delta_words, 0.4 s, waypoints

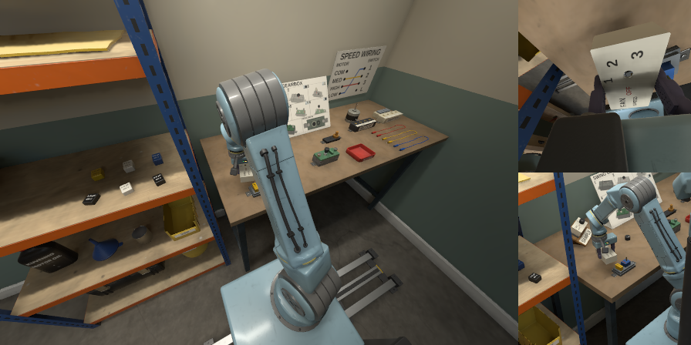R -83 515 518, 0 100 -1, 99 0 17, 56. Camera 595, 0 71 70, 100 0 0

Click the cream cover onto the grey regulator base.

R right 28 up 5 near 3 cw 26 close 11
